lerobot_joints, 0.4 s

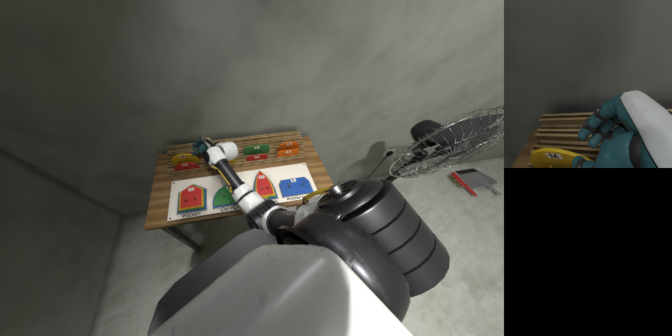R joints 21 -1 77 22 -38 41, 641 -144 115, 43 69 -58, 85 -52 1, 18, tips 15 30 124, 21 64 126, 4 63 125, -12 64 122, -28 66 109. Torso joints 427. Base. Head -37 55. Camera 52 -46 727, 46 -35 -82, -60 -80 0
{"j1.pos": 20.6, "j2.pos": -1.1, "j3.pos": 77.3, "j4.pos": 21.6, "j5.pos": -37.5, "j6.pos": 41.0, "grip.pos": 19, "thumb_x.pos": 15.0, "thumb_y.pos": 30.3, "thumb_z.pos": 124.1, "index_x.pos": 21.4, "index_y.pos": 63.8, "index_z.pos": 125.8, "middle_x.pos": 3.7, "middle_y.pos": 63.0, "middle_z.pos": 125.1, "ring_x.pos": -12.4, "ring_y.pos": 63.7, "ring_z.pos": 121.7, "little_x.pos": -27.5, "little_y.pos": 65.8, "little_z.pos": 109.3, "t1.pos": 426.9, "forward.pos": 0.0, "left.pos": 0.0, "turn_left.pos": 0.0, "pan.pos": -36.9, "tilt.pos": 54.6}

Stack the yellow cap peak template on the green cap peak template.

{"j1.pos": 25.4, "j2.pos": -5.1, "j3.pos": 63.4, "j4.pos": 19.5, "j5.pos": -26.1, "j6.pos": 37.8, "grip.pos": 19, "thumb_x.pos": 15.0, "thumb_y.pos": 30.4, "thumb_z.pos": 124.0, "index_x.pos": 21.4, "index_y.pos": 63.7, "index_z.pos": 125.7, "middle_x.pos": 3.7, "middle_y.pos": 62.9, "middle_z.pos": 125.1, "ring_x.pos": -12.2, "ring_y.pos": 64.4, "ring_z.pos": 121.6, "little_x.pos": -27.5, "little_y.pos": 65.9, "little_z.pos": 109.3, "t1.pos": 426.9, "forward.pos": 0.0, "left.pos": 0.0, "turn_left.pos": 0.0, "pan.pos": -36.9, "tilt.pos": 54.6}
